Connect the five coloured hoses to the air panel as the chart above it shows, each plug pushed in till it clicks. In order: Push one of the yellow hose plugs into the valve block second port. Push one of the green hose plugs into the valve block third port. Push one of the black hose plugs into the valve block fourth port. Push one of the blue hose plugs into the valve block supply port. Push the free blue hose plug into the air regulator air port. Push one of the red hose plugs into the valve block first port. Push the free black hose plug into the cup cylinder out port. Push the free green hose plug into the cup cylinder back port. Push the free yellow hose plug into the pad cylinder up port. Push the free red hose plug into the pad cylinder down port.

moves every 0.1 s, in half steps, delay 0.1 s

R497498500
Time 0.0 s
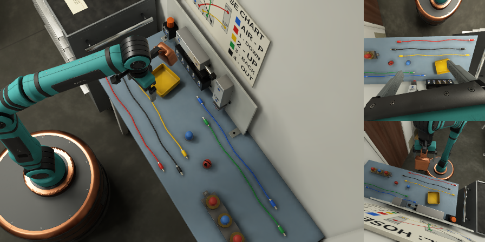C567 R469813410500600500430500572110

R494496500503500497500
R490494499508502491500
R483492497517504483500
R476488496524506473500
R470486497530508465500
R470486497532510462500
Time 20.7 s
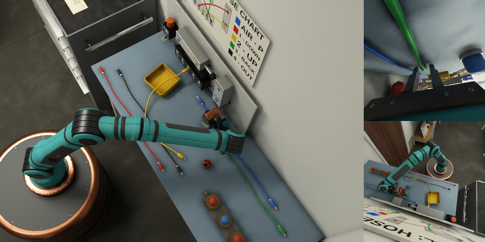C567 R532898415459565564416500446026

hold
hold
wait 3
R498476499500506500500
R498452496500512500500
R488418485500518500500
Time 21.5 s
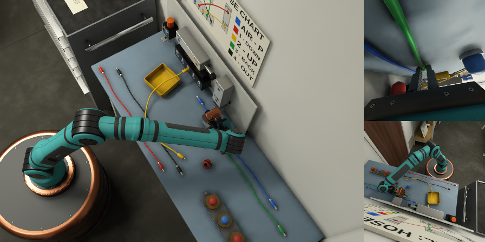C567 R532898415460565564415500447013

R476394471500520500500
R461378452501520498500
R449372438501516498500
R441372430500514500500
R438374426500512500500
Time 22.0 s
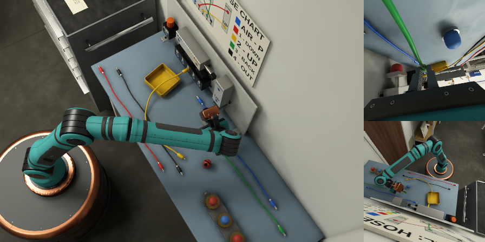C567 R527878408468565569409500458013

R437374427500512500500
R436372431500512500500
R435370438500516500500
R433366447500518500500
R429364461500524500500
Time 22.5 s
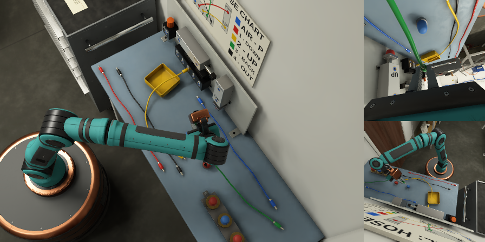C567 R516854394474565571406500466013

R428362477500528500500
R426362496500534500500
R425364515500538500500
R426368535500544500500
R430378553500548500500
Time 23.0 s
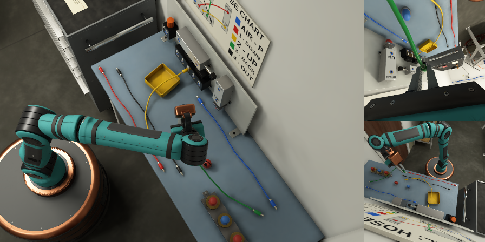C567 R503829392489566575401500485013

R436398569500552500500
R444426581500554498500
R455466591500554498500
R466504597500554498500
R481546600500552498500
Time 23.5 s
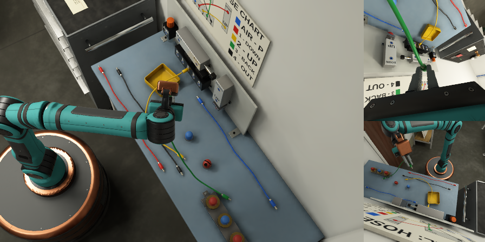C567 R492814406514566574402500519013

R492580600502550498500
R502606596501544498500
R508622589502540499500
R513630584500534500500
R517634579500532500500
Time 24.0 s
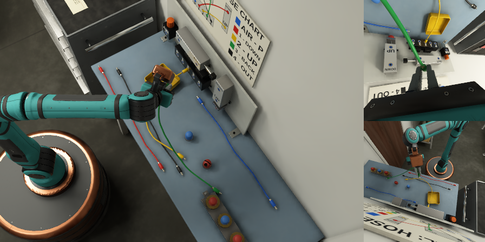C567 R492830424536565567412500547013

R516634578499530498500
R517634577499530498500
R515636576499530498500
R517636577499530498500
R518638578500528500500
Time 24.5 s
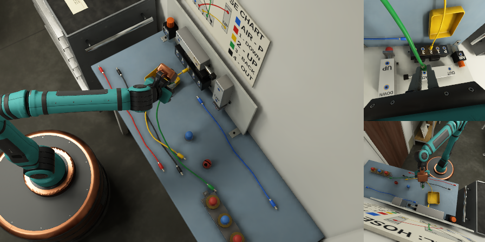C567 R496855438548565559423500564013

R519636577500530500500
R527628573500532500500
R536614569499536499500
R548586560499534499500
R554556550498528499500
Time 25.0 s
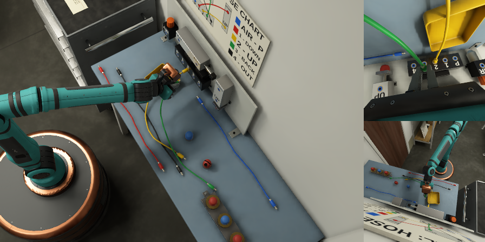C567 R501880452559565547438500579013

R550528537500520500500
R541510526
R523502515
hold
hold
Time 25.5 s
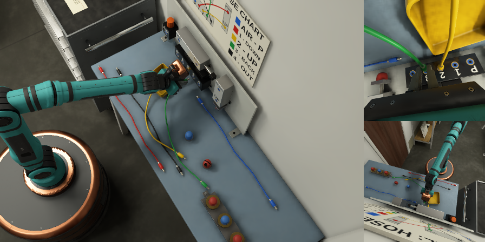C567 R510885458564566540447500585013

R499498502
hold
hold
hold
R503498502
R511498505
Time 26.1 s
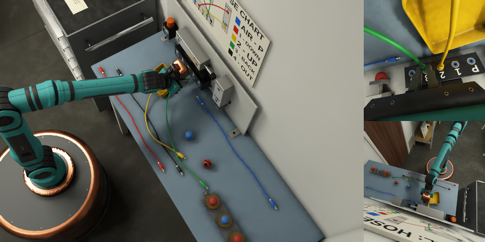C567 R510885459564565540447500585013

R520500510
R524498515
R527498517
R528496520
R527496517
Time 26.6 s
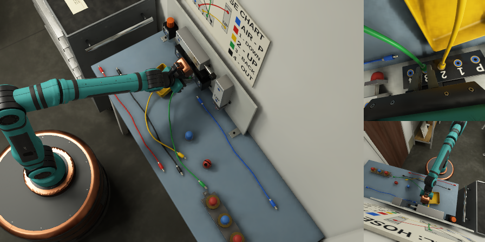C567 R514885461564566540447500585013

R527496517
R522496514
hold
R507496504
R500496500
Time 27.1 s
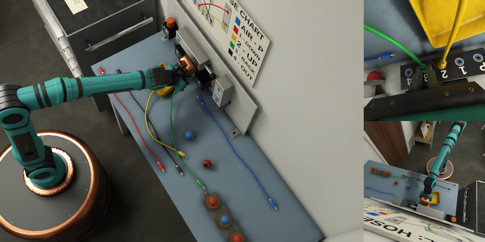C567 R516885462563567540447500585013

R495496497
R493496496
R493496496
R493496496
hold
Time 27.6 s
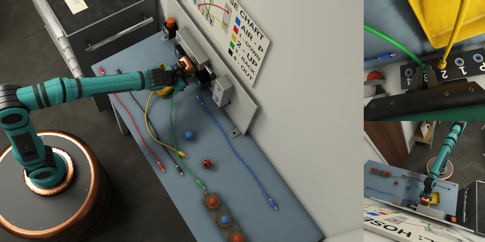C567 R516885462564565540447500585013

hold
R493496496500500500513
hold
hold
hold
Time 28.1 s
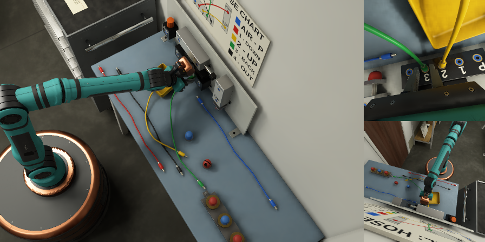C567 R515885462564565540447500585026

R492490497
R480472490
R457456485498492499500
R431448483498480499500
R409456490500466500500
R399472500500456500500
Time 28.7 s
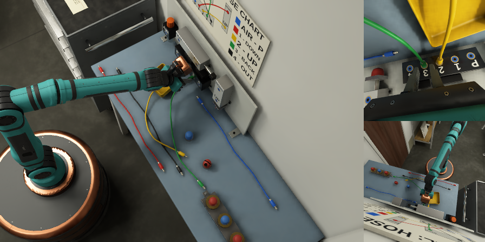C567 R509880460562565543443500582026

R399488510500448500500
R402500515500444500500
R403504516500442500500
R402504517501442501500
R400504515501442502500
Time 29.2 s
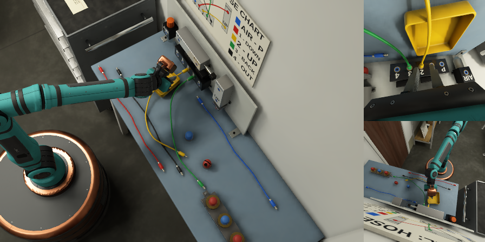C567 R491879461545566560419501559026

R399504515501442502500
R400506514501442502500
R400506513500442500500
R399506512500442500500
R399504512500442500500
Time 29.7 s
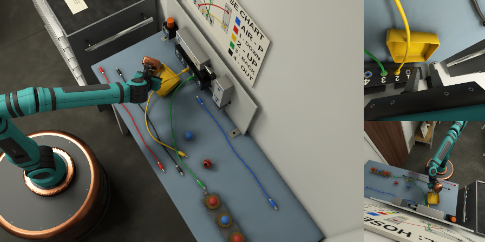C567 R472880464520566573403501526026

R400504511500442502500
R398506510500442502500
R400508508500442502500
R400508506500442502500
R405510505500442502500
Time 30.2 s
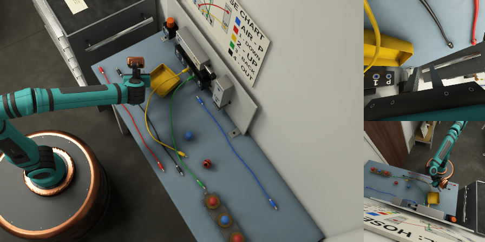C567 R454881466493566575401501489026

R415514504500444502500
R430520503500446502500
R448526501499452502500
R466526500499460502500
R481522498499470502500
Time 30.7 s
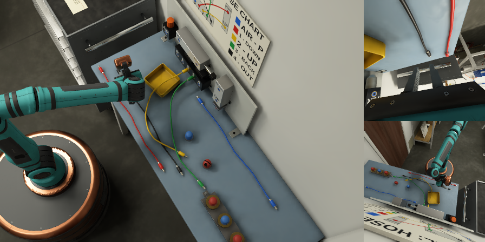C567 R440885467468566568410501457026

R490514497499480502500
R494508499
hold
R496500500500498500500
hold
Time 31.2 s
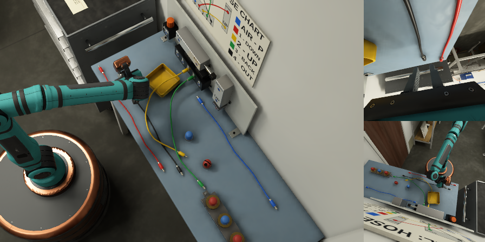C567 R438887467460566564415500447026

hold
R492506509
R484514521500502500500
R474528538
R467536548500504500500
R468544548
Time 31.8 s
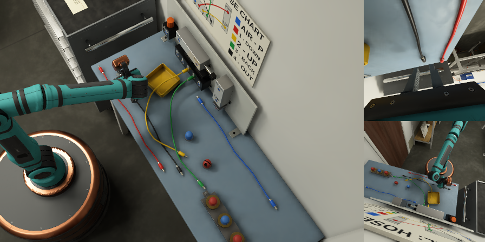C567 R436891471460566564415500447026

R473546540
R483540525501502498500
R490530513
R494518506
hold
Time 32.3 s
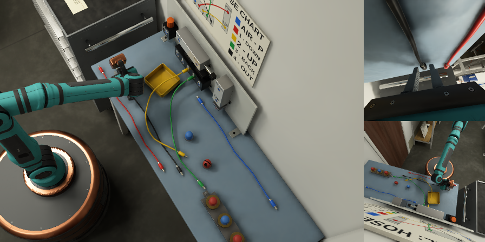C567 R432898476461566565414500448026

hold
hold
R498498499500500500474
hold
hold
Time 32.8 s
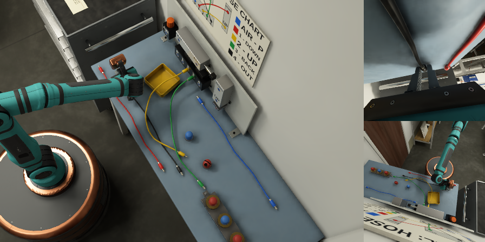C567 R432899476461566565414500449013

hold
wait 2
R501476498500506500500
R505452499500514500500
R523418493500528500500
R544394484500538500500
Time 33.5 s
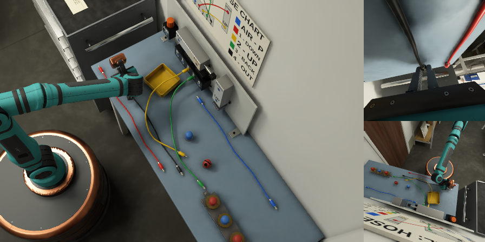C567 R433894476465566567412500453013

R566380474500546500500
R584378466501550498500
R593386459501554498500
R600398456501556498500
R604416455500556498500
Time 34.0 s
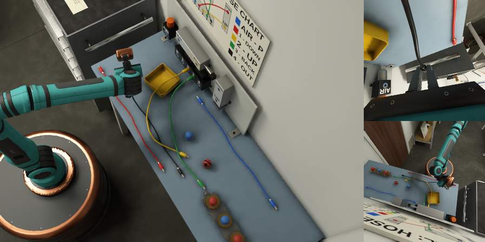C567 R448872470487566574401500483013

R605434455500556498500
R605454454500556498500
R605470453500556498500
R604486451500556500500
R605500451500556500500
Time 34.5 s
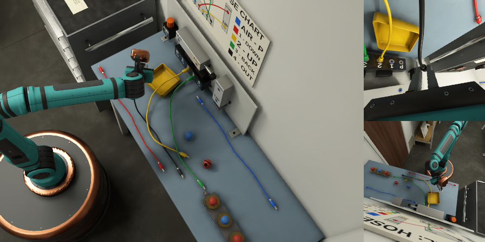C567 R468863462514566574402500519013

R604512449500556498500
R604524449499556498500
R603538449499556498500
R604552449499558498500
R604566448499556498500
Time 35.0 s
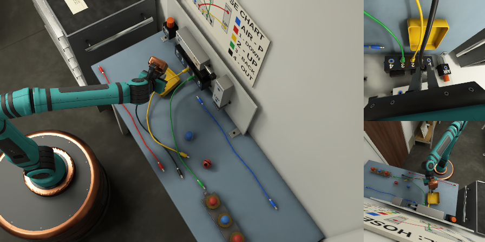C567 R488868452539566564415499553013

R601576450499556498500
R597578460499556498500
R593576474499554498500
R585558496499546499500
R575542516500536497500
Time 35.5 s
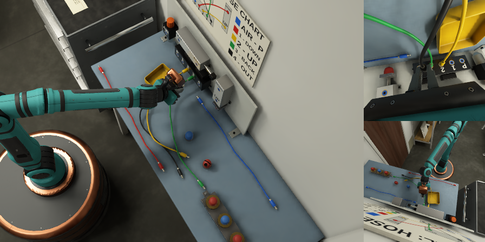C567 R507882445559566547438499579013

R560524524500522497500
R543512526
R525504517
hold
hold
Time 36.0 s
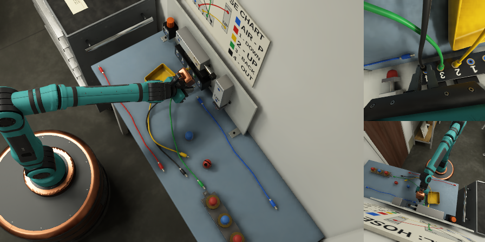C567 R516885449564565541446500584013

R499496502
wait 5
R507498504
R513498509
R522498514
R524498518
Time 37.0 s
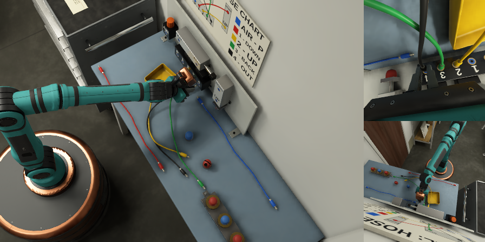C567 R517885450564565541446500584013

R526498519
R526498519
R524496518
R523496517
R521496516
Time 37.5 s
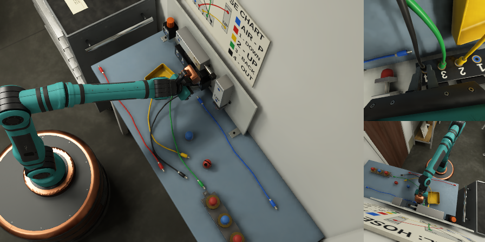C567 R521886452563566540446500584013

hold
R508496505
R502496501
R497496498
R492496497
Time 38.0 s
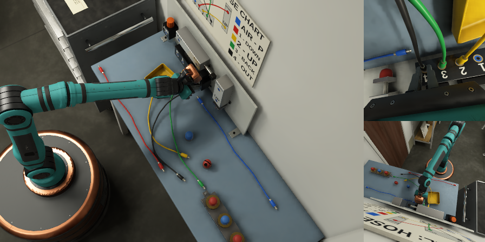C567 R522886453563566540446500584013

hold
hold
hold
R494496498500500500513
hold
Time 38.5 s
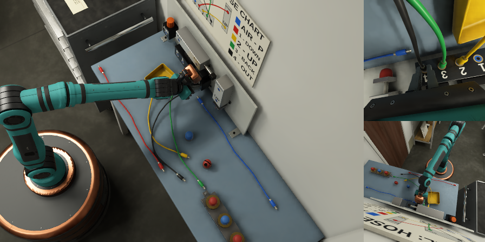C567 R522886453564565541446500584015

hold
hold
R497494498
R486482491
R477466483500498500512
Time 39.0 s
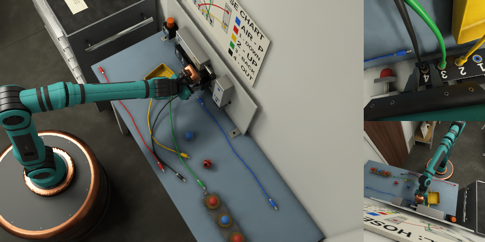C567 R521885452564565540446500584026

R470454469500488500500
R472452454499476502500
R487468446498464503500
R503488443498454503500
R514504445498448503500
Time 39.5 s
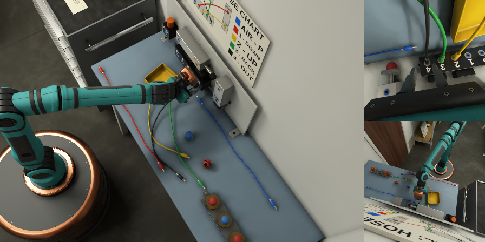C567 R518879445556567549434500576038

R520510446497446503500
R520514446497446503500
R519514449498448501500
R515522456498452501500
R512528466498458501500
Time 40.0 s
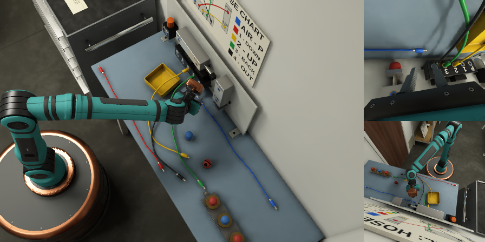C567 R522882435536568564413500549038

R504530479498468501500
R499530489498478501500
R496520495498488501500
R497510499
hold
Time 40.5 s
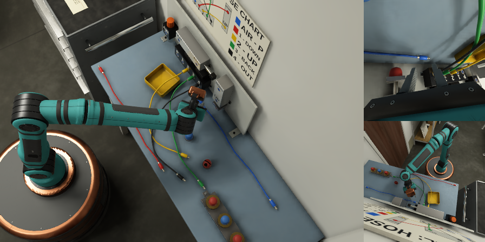C567 R523887432525569567406500535038

hold
hold
R502504510
R507512523498498501500
R513526542
R518536553
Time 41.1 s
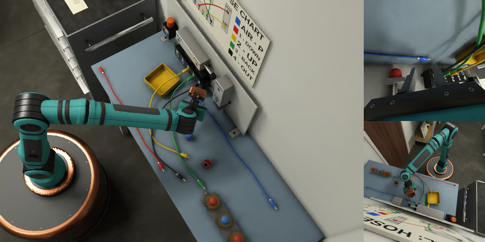C567 R523889434525570567406500535038

R515544552498498501500
R512546545
R508538527
R504528516
R500516506
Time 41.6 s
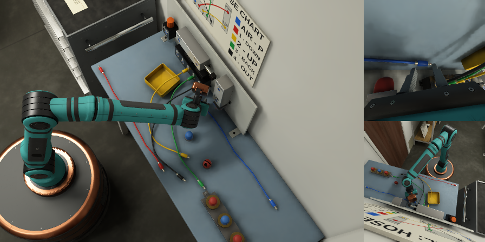C567 R526897442524571567406500534038

R499508503
hold
hold
R498498501500500500462
hold
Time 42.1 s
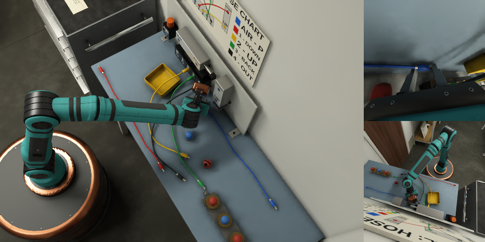C567 R527899443524571567406500534038

hold
hold
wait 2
R497496499500500500510
hold
hold
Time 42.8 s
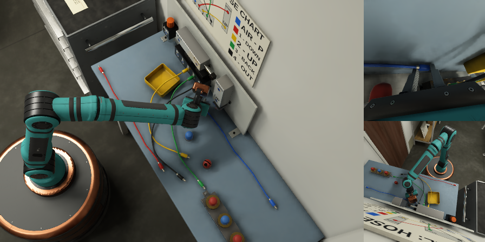C567 R527899443524571567406500534039

hold
R496490499
R494478496
R491462486
R487446471
R483440459
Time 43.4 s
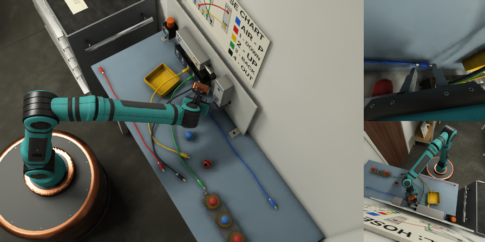C567 R526895441524571567406500534039

R481442454
R483454459
R487466469
R491480480
hold
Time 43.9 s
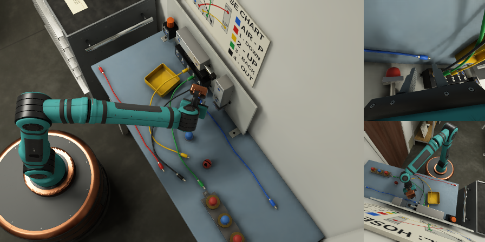C567 R524887434524571567406500534039

hold
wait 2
R500504511
R504516522501502497500
R508532540501504497500
R511544549502506499500
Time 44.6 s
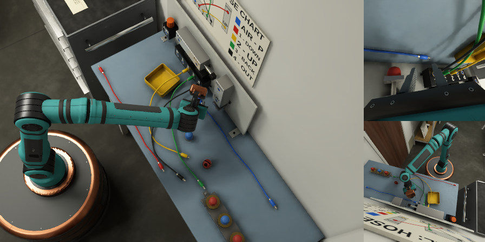C567 R524888435524570567406500534039

R511550549502506499500
R510550539
R506540526
R501528514
R498516507
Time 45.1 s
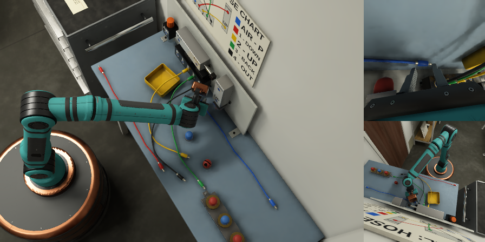C567 R526897443526570567407500537039

hold
hold
hold
R497496499500500500461
hold
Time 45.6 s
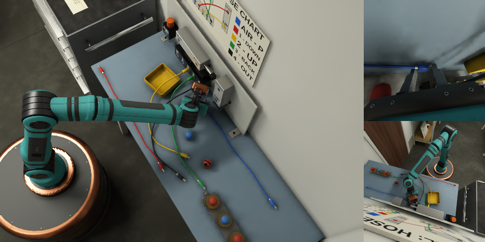C567 R526899443526570567407500537038

hold
hold
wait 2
R483494490500498500500
R465490477500496500500
R448490465500494500500
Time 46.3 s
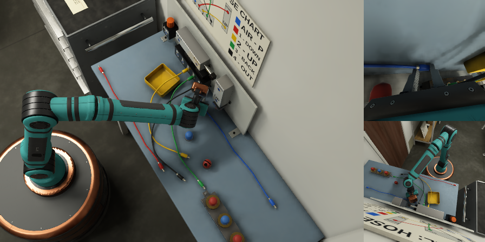C567 R525899442526570567407500536029

R439492459499492498500
R443500464500492500500
R457504471500494500513
R472502482
hold
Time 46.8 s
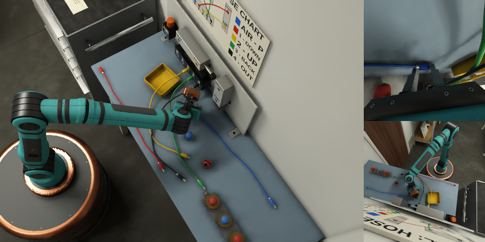C567 R516898436523569568405500532042

hold
R496496499
R496480499500498500500
R497462499500494500500
R498448494502482499500
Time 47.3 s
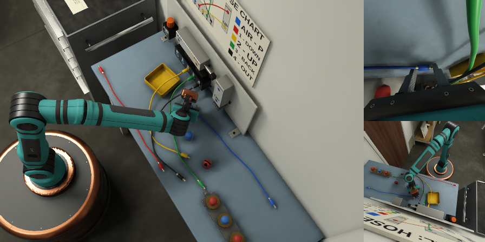C567 R515898435523569568405500532042

R503444491502470499484
R506454486502460499500
R508466483502454499500
R508478482502450500500
R507484481504448499500
